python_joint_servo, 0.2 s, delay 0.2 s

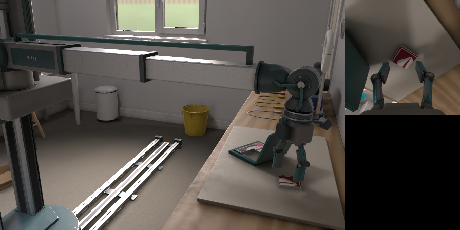R joints 6 90 293 295 -2 -92 -51, 1081 -126 48, -4 -4 -100, 70 -71 0, 65. Torso joints 582. Base. Camera 1078 -902 440, -35 88 -32, 93 37 0
arm.servo_j([0.112, 1.574, 0.293, 0.295, -0.043, -1.612, -0.889])
arm.gripper.move(0.065)
torso.move(0.582)
base.move(0.000, 0.000, 0.000)

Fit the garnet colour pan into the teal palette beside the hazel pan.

arm.servo_j([0.117, 1.570, 0.290, 0.292, -0.006, -1.568, -1.731])
